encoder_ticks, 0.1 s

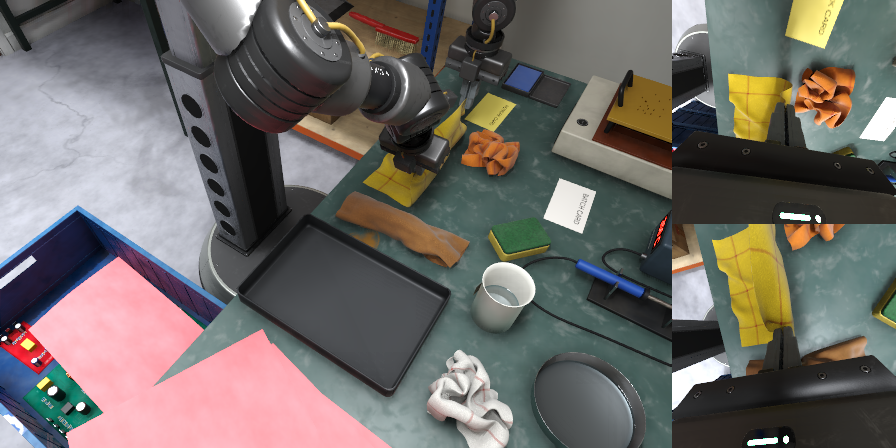R joints 57 17 -111 84 -33 -15 55, 408 -25 99, -1 42 -91, 100 2 0, 2. L joints 66 23 -116 94 -55 -24 67, 407 186 118, -1 0 -100, 100 -1 -1, 2. Torso joints 945. Base. Camera 637 -634 741, -35 51 -79, 83 56 0
2699,2236,784,3003,1672,1876,2678,2,2796,2312,724,3112,1424,1777,2815,2,945,0,0,2048

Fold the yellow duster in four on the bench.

2696,2223,771,2991,1667,1879,2653,0,2777,2311,719,3111,1437,1759,2813,2,945,0,0,2048
